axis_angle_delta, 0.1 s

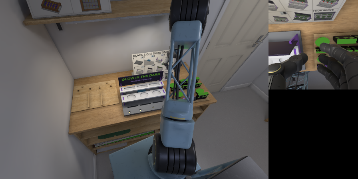R 638 -433 1100, -8 -1 -100, -29 -96 3, 25, tips 0 -25 175, 30 23 178, 0 23 178, -30 22 178. Base. Camera 11 174 1779, 59 -25 -77, -38 -92 0

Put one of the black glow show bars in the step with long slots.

position: -0.9 -4.6 -1.4; rotation: -0.07 0.10 -0.99 15.1; thumb: 0.0 0.0 0.0; index: 0.0 0.0 0.0; middle: 0.0 0.0 0.0; ring: 0.0 0.0 0.0
base: 0.0 0.0 0.0
